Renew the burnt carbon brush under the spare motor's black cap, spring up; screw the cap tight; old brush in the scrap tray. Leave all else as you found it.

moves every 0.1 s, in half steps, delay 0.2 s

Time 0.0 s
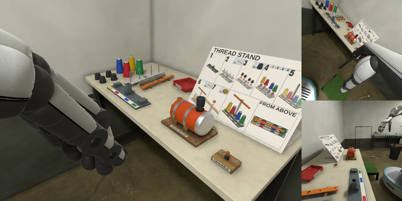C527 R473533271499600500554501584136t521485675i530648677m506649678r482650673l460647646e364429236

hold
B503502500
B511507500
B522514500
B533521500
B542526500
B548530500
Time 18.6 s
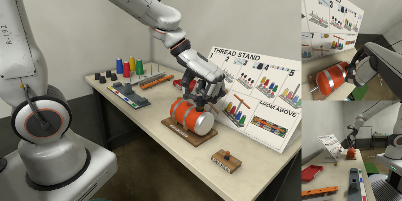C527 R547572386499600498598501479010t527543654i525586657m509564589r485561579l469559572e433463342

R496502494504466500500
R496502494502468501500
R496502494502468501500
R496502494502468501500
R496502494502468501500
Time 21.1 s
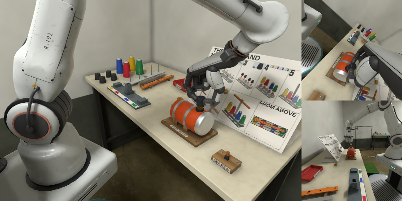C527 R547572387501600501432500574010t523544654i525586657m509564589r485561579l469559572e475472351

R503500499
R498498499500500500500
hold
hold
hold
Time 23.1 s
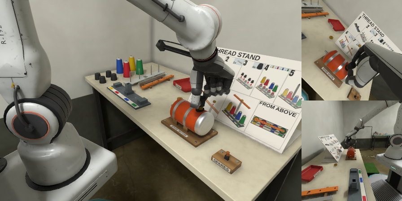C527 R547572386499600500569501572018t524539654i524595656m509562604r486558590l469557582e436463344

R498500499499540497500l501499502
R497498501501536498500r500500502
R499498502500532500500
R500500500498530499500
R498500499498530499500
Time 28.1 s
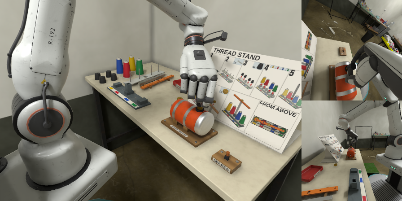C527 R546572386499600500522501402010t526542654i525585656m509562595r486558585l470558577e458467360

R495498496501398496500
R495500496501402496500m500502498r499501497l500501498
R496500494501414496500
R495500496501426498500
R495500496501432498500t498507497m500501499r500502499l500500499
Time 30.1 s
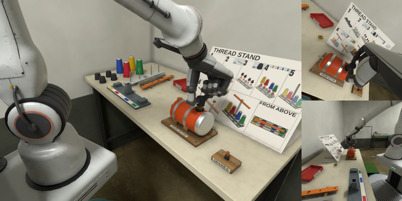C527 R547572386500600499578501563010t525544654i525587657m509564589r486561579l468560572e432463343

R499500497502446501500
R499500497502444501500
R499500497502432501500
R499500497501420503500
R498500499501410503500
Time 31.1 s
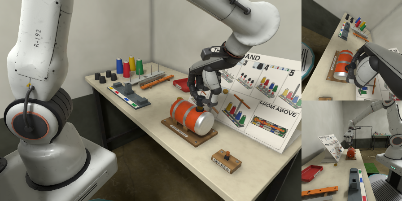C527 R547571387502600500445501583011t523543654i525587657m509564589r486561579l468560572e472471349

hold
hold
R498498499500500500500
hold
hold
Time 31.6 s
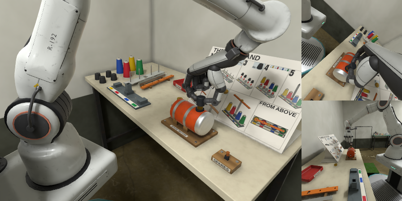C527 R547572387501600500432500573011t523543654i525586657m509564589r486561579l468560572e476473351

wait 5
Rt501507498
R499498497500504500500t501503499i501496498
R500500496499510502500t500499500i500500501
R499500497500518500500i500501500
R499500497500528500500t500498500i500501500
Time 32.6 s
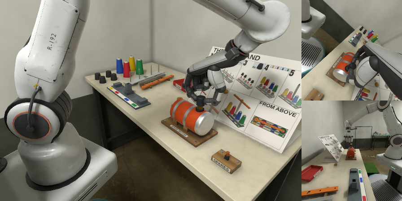C527 R547572387500600500435500576012t523542654i526587657m509564589r486561579l468560572e476472351

R501500498500558500500t500498500i500502499
R501500498501590498500t500496500i500503500
R500496496501602496500i498507499m500498506r500499502l500499502
R500496496503600497500t501499501i498507500m500497510r500497509l501497508
R499496497503592497500i499503500m500498511r500498507l501498505
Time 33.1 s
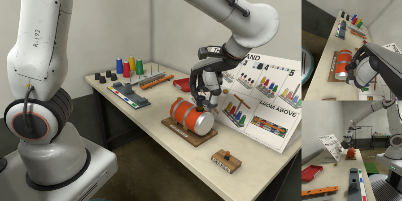C527 R547572387499600499492501600018t523538654i525592657m509564590r486561580l468559572e461467347

R496498499501584496500m500500509r500496507l501498508
R496496499500574496500m500501506r500497505l501499506
R498496499500560496500
R498498499500548496500m500500502r500500503
R498500499499542497500r500501502l501500501
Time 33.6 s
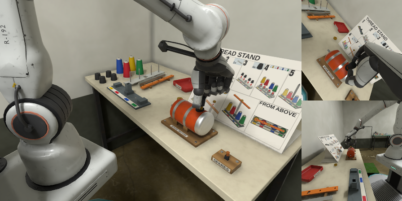C527 R547572386499600500562501578019t524539655i524595657m509562604r486555591l469556583e438463345

R498498499501542498500r500501502
R498498499501540498500r500501502
R497498501499536497500
R497500501498532499500
R499498502498530499500
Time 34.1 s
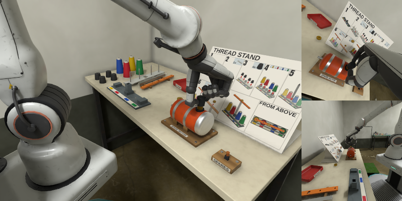C527 R547572386499600500587500549018t524539655i524595657m509562605r486557593l470556584e429464342

R500500500498532499500
R498498499500532500500
R498498499500532500500
R500498500498534499500
R499500502498536499500
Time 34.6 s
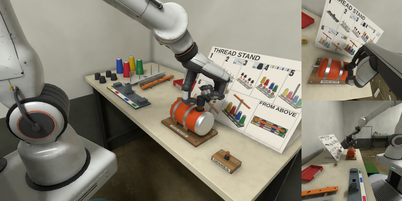C527 R547572386499600501598501521018t524539655i524595657m509562605r486557594l470556584e427464341

R497500501500538500500
R498500499500540500500
R500500500500540500500
R500500500497548501500
R498500499499566502500
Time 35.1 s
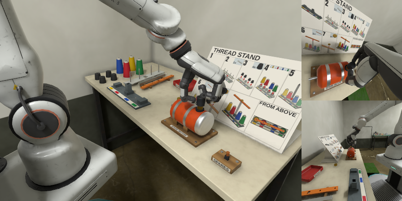C527 R547571386500600501599500484018t524539655i524595657m509562605r486557594l470556584e430464340

R497500501499582502500
R497502501499594502500
R497502503499598502500
R497502503499602504500
R497502503499606504500
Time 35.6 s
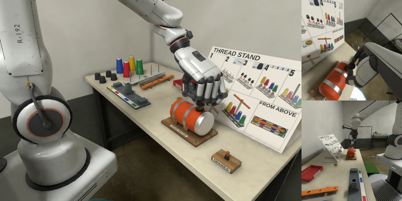C527 R546571386502600501559500420018t524539655i524595657m509562605r486557594l470556584e446464351

R497504503500606504500
R497504503500604504500
R497504503502606505500
R497502503502604505500
R499502504502608505500
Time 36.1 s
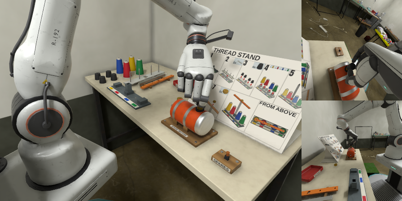C527 R546571386502600499455500411018t524539655i524595657m509562605r486557594l470556584e470472366

R499502504503608503500
R499502502506606502500
R499500502506602502500
R499498502504570501500
R499496502504528501500
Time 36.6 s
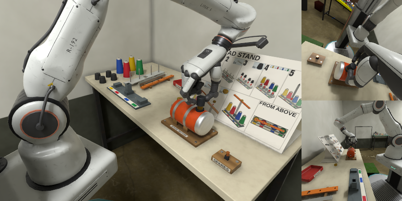C527 R546572387500600498402500480018t524539655i524595657m509562605r486557594l470556584e484479363

hold
R498498499
Rt500501500i500498500
R498500499503498499500t501505500i501495500
R498500499503496499500
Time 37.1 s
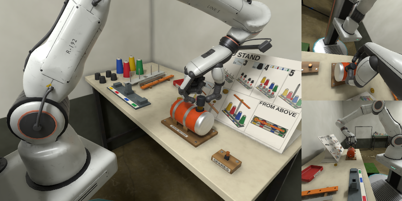C527 R546572387500600499400500492018t524539655i524594657m509562605r486557594l470556584e485479362

R498498499500496500500t500501500i500495500
R498498499500496500500t500498499i500495500
R498498499500494500500t500498499i500495500
R498498499500490500500i501495500
R498498499500484500500t500502500i500499499
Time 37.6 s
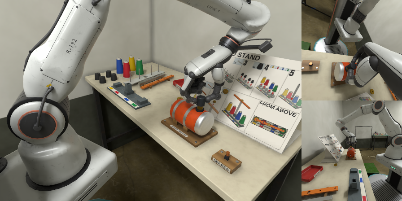C527 R546572387500600500401500488014t524540655i525587657m509562605r486557594l470556584e485479362

R498498499500476500500t501505499i501497498m500500498r500501498l500500498
R499500497498448499500t501507498i501495497m500500495r500500496l500500496
R497500497498416499500t500508498i501493497r500500496l501500496
R496498499498398499500t500507498i501493497m500500495r500500496l501501496
R497498497498394499500m500500496r500500496l501501496
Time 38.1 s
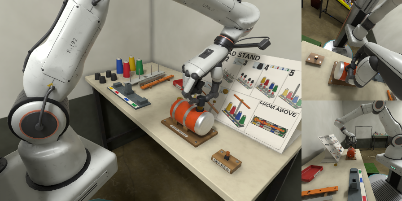C527 R546572387500600501414500449011t525542654i525586656m509562601r486557590l470556581e482478366

R497498497498394499500t500509497i501492497m500500496r500500496
R497498497498394499500m500500496r500501496l500501497
R497498497499396497500m500500496r499501496l500501497
R497498497499396497500m500500496r499501496l500501497
R497498497499396497500m500500496r499501496l500501497
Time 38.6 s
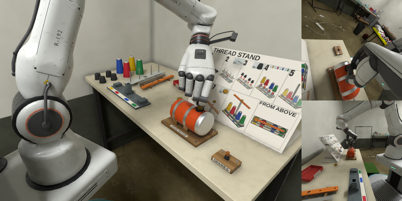C527 R546572386499600501497501400010t525542654i525585656m509562594r486558584l470558576e463469363

R497500497499396497500
R497500497501398498500m500502498r500502498l500501498
R497498497501400498500
R497500497501410496500
R497500497503424497500m500501499r499502499
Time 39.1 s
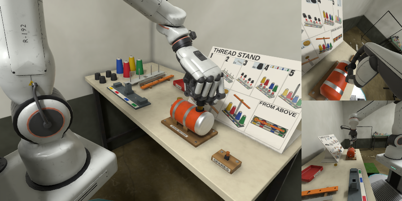C527 R547571386498600499582501443011t525543654i525586656m509563590r486559580l469559572e441463347

R497500497503430499500
R497500497503442499500
R497500497503456497500
R497500497503466497500
R497500497503470499500
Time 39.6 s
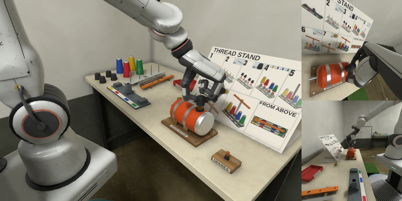C527 R547571386499600499600501500011t526543654i525586657m509564589r485561579l469559572e429464341

R497500497502470501500
R497500497502468501500
R497500497503468499500
R497500497503470499500t499506497
R497500497502470501500
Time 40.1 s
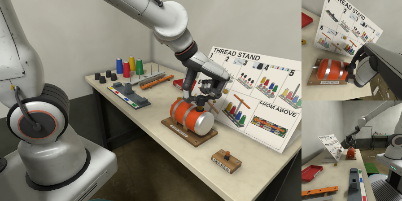C527 R547571386500600499595500530010t526544654i525587657m509564589r485561579l469559572e428464341

R499500497502468501500
R499500497502468501500
R499500497502468501500
R499500497502468501500
R499500497502462501500
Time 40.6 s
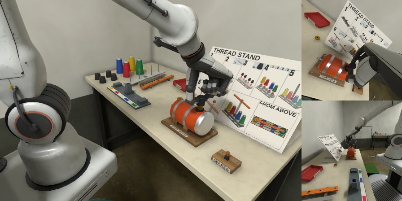C527 R547571387500600499582501557011t525544654i525587657m509564589r485561579l469559572e431464343

R499500497502454501500
R499500497502448501500t498506498i502490496
R499500497502444501500
R499500497501434503500
R501500498501420503500
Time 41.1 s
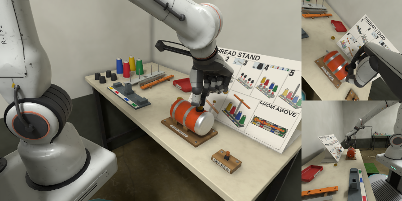C527 R547571387501600499549500587011t524544654i525587657m509564589r485561579l469559572e441463345

R501500498501412503500
R498500499499402502500
R498500499499396504500
R498500499498396506500
R500500500498416506500
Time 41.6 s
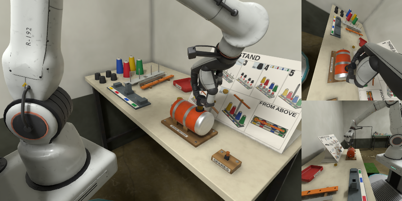C527 R547571387502600500465501594011t523543654i525587657m509564589r485561579l469559572e466468348

R500500500499460504500
R500500500499490504500
hold
hold
R499500497500506500500t501504499i501495498
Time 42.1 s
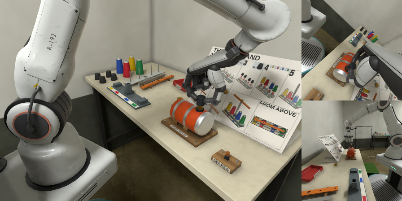C527 R547571387500600500432500573011t523543654i525586657m509564589r485561579l469559572e476473351

R499500497500510500500t500501500i500499500
R501500498500516500500t500499500i500501500
R501500498500530500500t500498500i500502500
R501500498501560498500t500497500i500502500
R501498498501588498500t500497500i500502500
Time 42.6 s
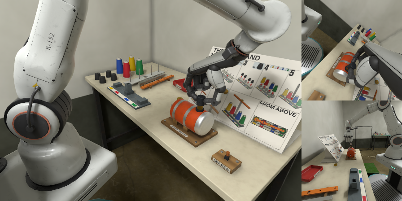C527 R547571387500600500443500582013t523542654i525588657m509564589r485561579l469559572e474471350

R499496497501602498500t500496500i499507499m500498505r500499502l500499502
R499496497503602497500t501499500m500499508r500497509l501497508
R497496497503594497500i499504499m500499508r500499507l501498505
R497498497501582496500m500500509r500499504l502497505
R498498499500572496500m500499508r500500503l501498504
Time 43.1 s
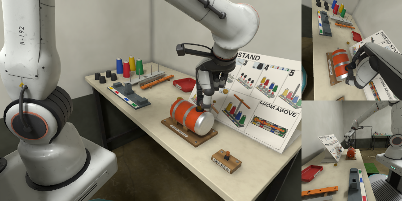C527 R547571387498600500527501596020t524538654i524595656m509563596r485558586l469557578e450464346

R498496499500560496500i500499500m500499507l501498504
R496496499501548496500r500500503
R496498499501542498500r500500503l501500502
R498500499499542497500r500500503l501501502
R498500499499540497500
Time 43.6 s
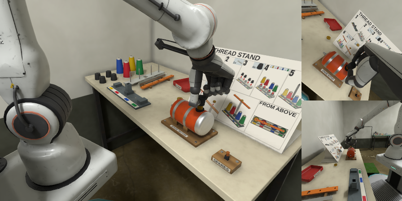C527 R547571386499600501574500568018t524539654i524595656m509562605r486558590l470554582e434463344

R497498501499536497500r500499502l500501502
R497498501498534499500
R500498500498532499500
R498500499500530500500
R498498499500530500500
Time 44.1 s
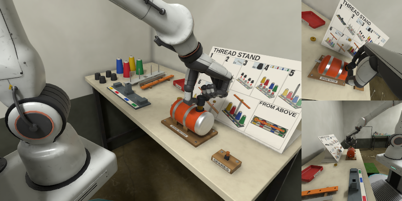C527 R547571386500600500593500538018t524539654i524595656m509562605r486557593l470556585e428464342

R498498499498532499500
R500500500498534499500
R500500500500536500500
R498500499500538500500
R498500499498540499500
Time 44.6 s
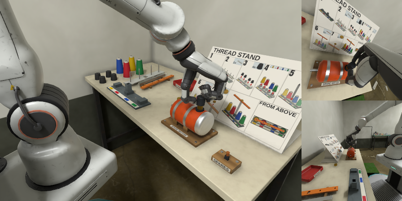C527 R547571386500600501600500507018t524539654i524595656m509562605r486557593l470556585e427464340

R500500500497542501500
R500500500499546502500
R498500499499564502500
R497500501499580502500
R497502501499592502500
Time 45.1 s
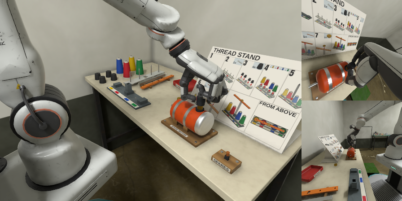C527 R547571385500600501593500463018t524539654i524595656m509562605r486557593l470556585e434463342

R497502501499600502500
R497502503499602504500
R497502503499604504500
R497504503500606504500
R497504503500606504500
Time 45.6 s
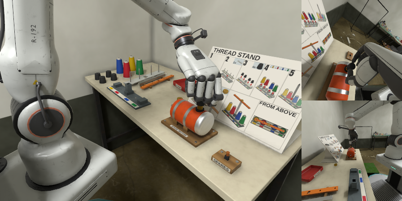C527 R546571386502600500525500403018t524539654i524595656m509562605r486557593l470556585e455466358

R497502503502608505500
R497502503502604505500
R497502503502604505500
R499502504503606503500
R499502502503606503500
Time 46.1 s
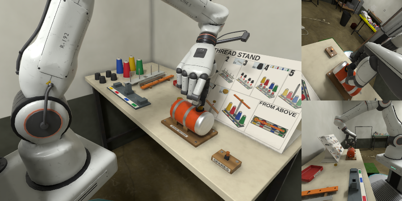C527 R546571387501600499432500427018t524539654i524595656m509562605r486557593l470556585e477476367

R499500502506606502500
R499498502506574502500
R499496502506532502500
hold
hold
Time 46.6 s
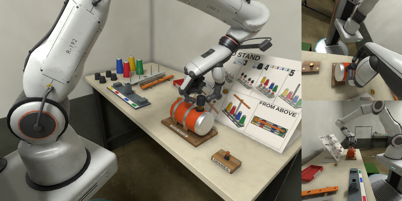C527 R546571387500600499400500492018t524539654i524595656m509562605r486557593l470556585e485479362

R498498499503496499500t500501500
Rt500505500i500496500
R498498499500496500500
R498500499500494500500i500496500
R496500499500492500500t500498500i500496501
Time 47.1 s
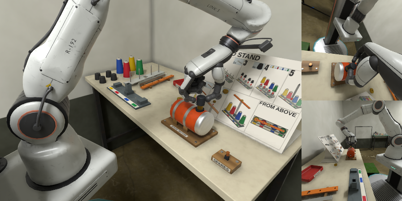C527 R546571387500600500401500490014t524542655i524592656m509562605r486557593l470556585e485479362

R496498499500490500500t500497500i500496501
R497498501500484500500i501495500
R498500499500472500500i501494500
R497500497498440499500i501494500
R497498497499410497500t500504499i500498498l500500499
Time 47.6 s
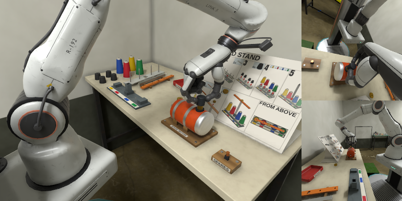C527 R546571387500600501403500475014t524539655i525586657m509562605r486557593l470556585e484479363

R498498499498398499500t501507498i501496497m500500497r500500497l501500497
R499498497498396499500t501510497i501494496m500499495r500500496l501501496
R499498497496394499500i501493496r500500496l501501496
R498496495497394497500t500509498i501492497m500500495r500500496l501501496
R500496496499394497500m500500495r500501496l501501497
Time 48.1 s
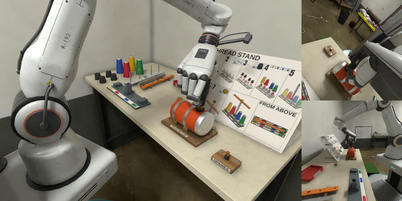C527 R546571387499600501461501408010t525542654i525585656m509561601r486557590l470556581e471473366

R500496496499394497500r500501496l501501497
R499498497499394497500m500500496r500501496l500501497
R499498497499396497500m500500496r500501496l500501497
R499498497499398497500
R497498497501400498500m500501496r500501496l500501497
